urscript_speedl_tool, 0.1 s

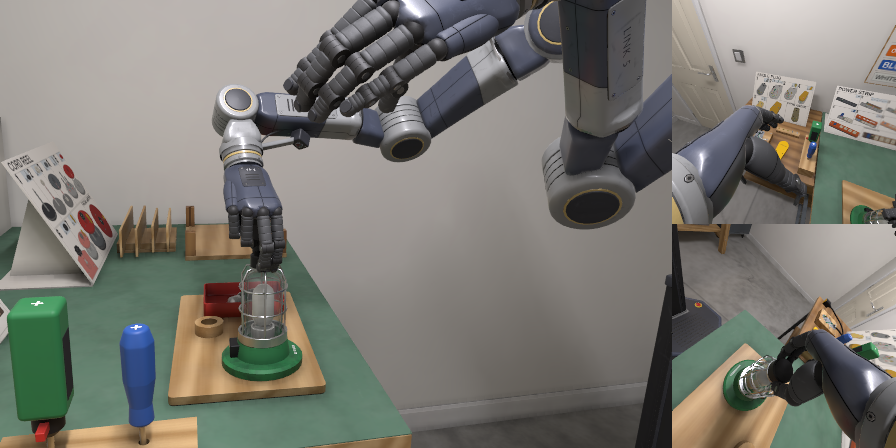R -98 242 765, 0 100 0, 40 0 -92, 31, tips 15 24 124, 24 71 125, 6 70 124, -9 41 59, -21 40 54. L 12 0 459, -52 78 35, 63 7 77, 96, tips 15 12 123, 21 -106 124, 4 -106 125, -13 -107 122, -28 -104 102. Base. Camera 423, 1 23 97, 100 -5 0

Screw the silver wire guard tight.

speedl(in_tool([0.001, -0.001, 0.005, -0.02, 0.00, 0.35]), a=5) # right
rq_move(210) # right
set_thumb([0.000, 0.000, 0.000]) # right
set_index([0.000, -0.002, 0.009]) # right
set_middle([0.000, 0.000, 0.000]) # right
set_ring([0.000, 0.000, 0.000]) # right
set_little([0.000, 0.000, 0.000]) # right
speedl(in_tool([0.000, 0.000, 0.000, 0.00, 0.00, 0.00]), a=5) # left
rq_move(0) # left
set_thumb([0.000, 0.000, 0.000]) # left
set_index([0.000, 0.000, 0.000]) # left
set_middle([0.000, 0.000, 0.000]) # left
set_ring([0.000, 0.000, 0.000]) # left
set_little([0.000, 0.000, 0.000]) # left
set_base([0.000, 0.000, 0.00])
